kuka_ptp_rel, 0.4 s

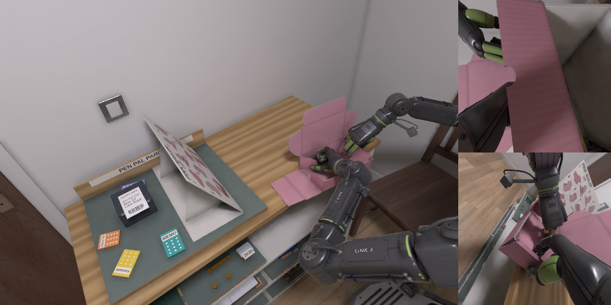R joints 55 38 -55 102 72 -67 -35, 501 -87 42, 25 -3 -97, 15 99 1, 21, tips 16 37 123, 23 74 125, 6 72 124, -10 40 65, -21 39 59. L joints 42 30 -63 112 -4 -66 -1, 547 80 31, 72 39 -58, -52 85 -8, 0, tips 15 -41 125, 24 -54 125, 6 -53 125, -10 -43 56, -22 -41 51. Torso joints 384. Base. Camera 29 669 785, 68 -32 -66, -51 -85 -12

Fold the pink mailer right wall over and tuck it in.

R: PTP_REL {A1 0.02, A2 0.00, A3 0.00, A4 0.09, A5 -0.03, A6 -0.05, A7 0.10}
R: GRIP(0.0)
R: SET_thumb({thumb_x 2.2, thumb_y 13.8, thumb_z -9.7})
R: SET_index({index_x -0.5, index_y -9.0, index_z -2.0})
R: SET_middle({middle_x 0.2, middle_y -9.5, middle_z -2.6})
R: SET_ring({ring_x 0.0, ring_y -0.1, ring_z -2.6})
R: SET_little({little_x 1.0, little_y 1.0, little_z -3.2})
L: GRIP(0.4)
